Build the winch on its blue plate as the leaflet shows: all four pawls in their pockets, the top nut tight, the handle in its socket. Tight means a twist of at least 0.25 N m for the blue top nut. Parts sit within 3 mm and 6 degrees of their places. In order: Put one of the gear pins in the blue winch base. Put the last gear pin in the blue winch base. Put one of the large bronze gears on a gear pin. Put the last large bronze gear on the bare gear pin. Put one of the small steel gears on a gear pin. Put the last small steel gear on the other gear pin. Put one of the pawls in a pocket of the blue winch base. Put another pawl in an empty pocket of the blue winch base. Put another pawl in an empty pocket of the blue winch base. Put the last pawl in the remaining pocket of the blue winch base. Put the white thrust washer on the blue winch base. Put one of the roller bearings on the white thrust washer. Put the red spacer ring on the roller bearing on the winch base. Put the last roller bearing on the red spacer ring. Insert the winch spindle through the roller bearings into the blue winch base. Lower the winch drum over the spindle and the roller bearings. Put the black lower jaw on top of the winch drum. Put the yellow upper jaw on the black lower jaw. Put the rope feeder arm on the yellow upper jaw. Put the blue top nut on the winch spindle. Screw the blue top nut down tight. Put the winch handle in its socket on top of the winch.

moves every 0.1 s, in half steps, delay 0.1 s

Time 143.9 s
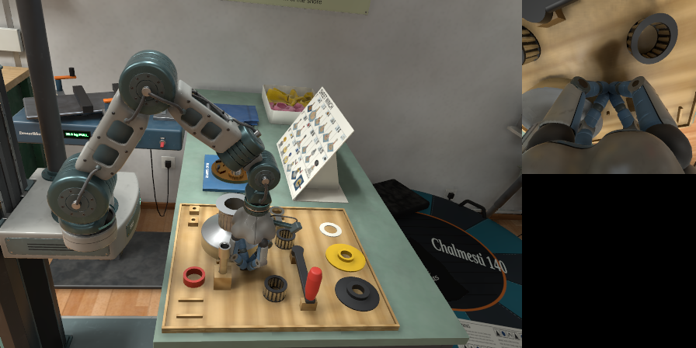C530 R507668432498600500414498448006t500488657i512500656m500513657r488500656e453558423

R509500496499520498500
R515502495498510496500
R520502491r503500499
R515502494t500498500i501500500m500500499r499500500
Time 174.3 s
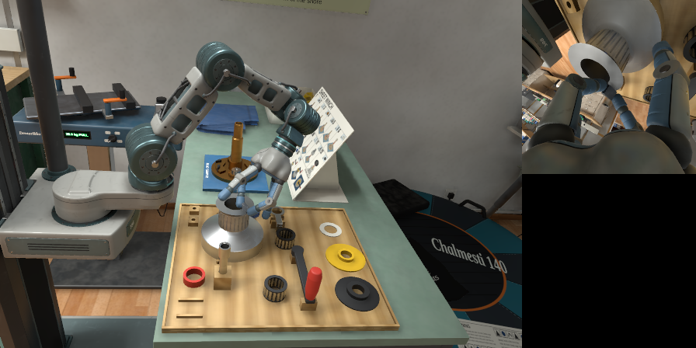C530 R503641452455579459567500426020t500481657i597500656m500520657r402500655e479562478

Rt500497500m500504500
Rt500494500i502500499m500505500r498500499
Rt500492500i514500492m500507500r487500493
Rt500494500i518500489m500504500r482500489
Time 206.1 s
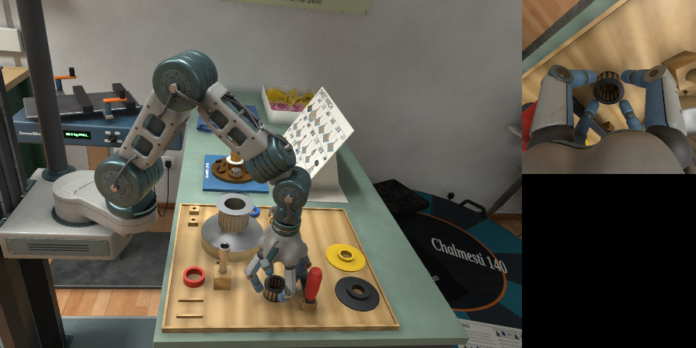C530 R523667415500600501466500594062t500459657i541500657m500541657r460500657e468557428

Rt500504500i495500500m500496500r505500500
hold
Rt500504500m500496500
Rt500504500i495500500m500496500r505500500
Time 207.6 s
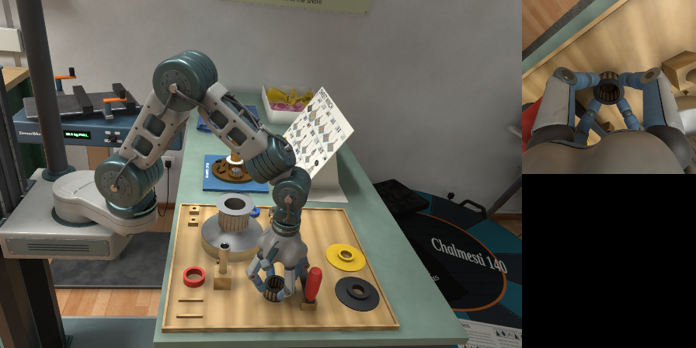C530 R523667415500600500466500594048t500466657i534500657m500533657r467500657e467556428

R490434533
R486424552
R482416569
R481414576
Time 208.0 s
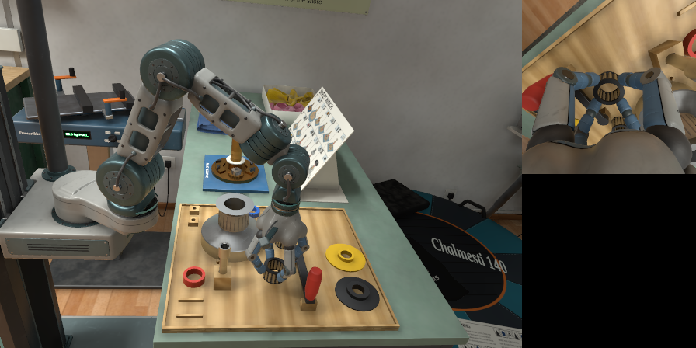C530 R521653423501600500466500594048t500466657i534500657m500533657r467500657e457551434

R479418581
R479422586
R477428591
R477432596
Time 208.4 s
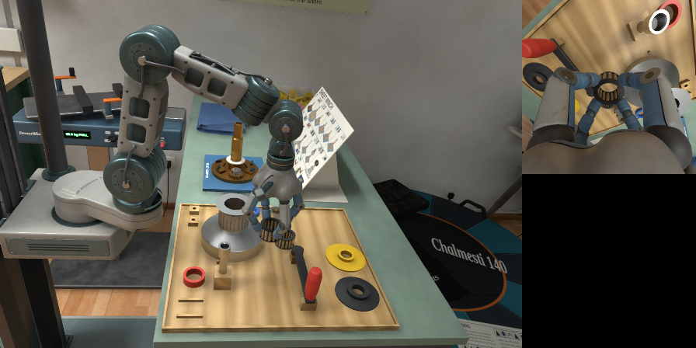C530 R517636440501600500466500594048t500466657i534500657m500533657r467500657e446549442

R476438598
R477444602
R476448605
R477452606
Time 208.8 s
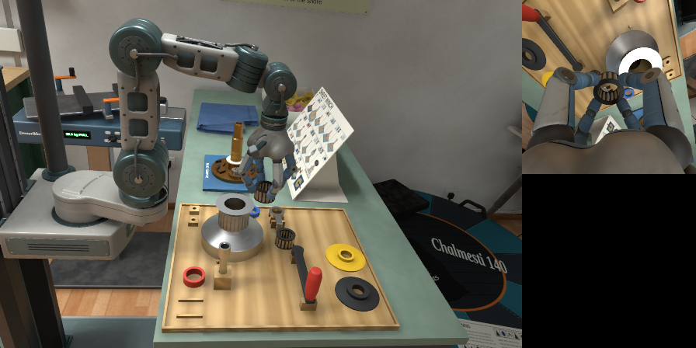C530 R512623460501600500466500594048t500466657i534500657m500533657r467500657e441548448

R475454607i481501492r519501492
R476458609i481501492r519501492
R476460609i481501493r519501493
R476464609i481501493r519501493
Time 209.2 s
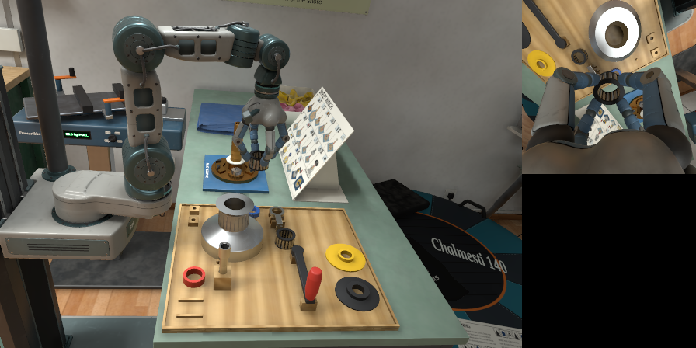C530 R508615480501600500466500594048t500466657i534500657m500533657r467500657e440548453

R476466609i481501493r519501493
R474470610i481502493r519502493
R475476612i481502493r519502493
R476480613i481502493r519502493
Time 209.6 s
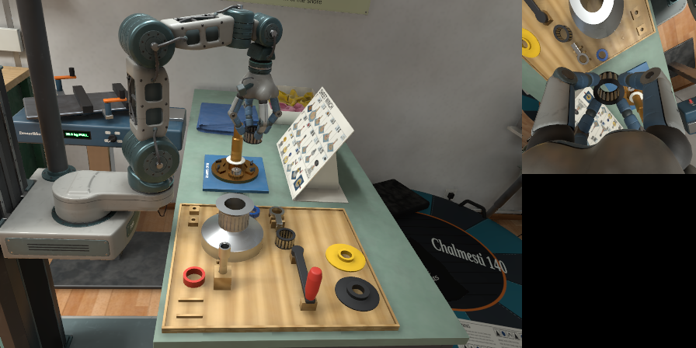C530 R502607505500600500466500594048t500466657i534500657m500533657r467500657e443548465

R476488613i481502493r519502493
R476496613500500500500i481502493r519502493
R476508613i481502493r519502493e511506578
R475520612i481502493r519502493e501508582
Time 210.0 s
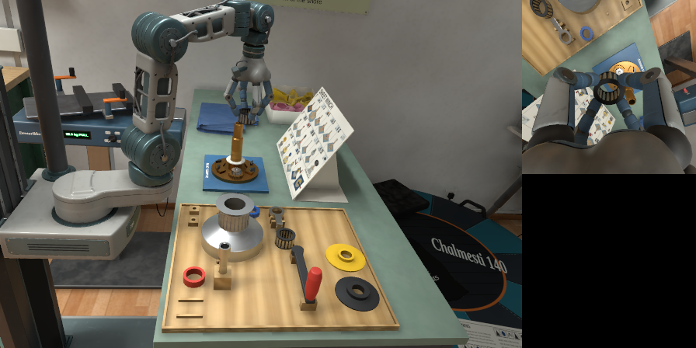C530 R498605526500600500466500594048t500466657i534500657m500533657r467500657e447549476

R477532602i481502493r519502493e502508574
R481540585i481502493r519502493e504510559
R487540560i481502493r519502493
R491534539i481502493r519502493
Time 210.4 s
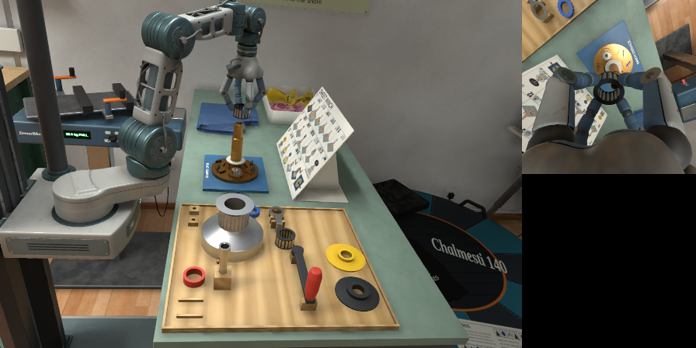C530 R493611547500600500466500594048t500466657i534500657m500533657r467500657e448551492

R495518518i481502493r519502493
R500506504i481502493r519502493
Ri481502493r519502493
Ri481503493r519503493
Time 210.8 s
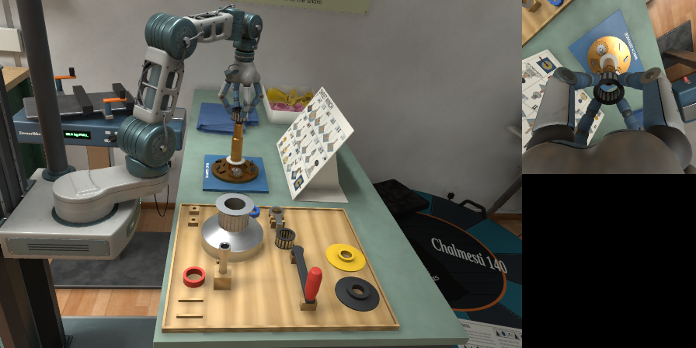C530 R492616553500600500466500594048t500466657i534500657m500533657r467500657e448552495

Ri481503493r519503493
R499508498i481503493r519503493
R499526498i481503493r519503493
R499546498i481503493r519503493
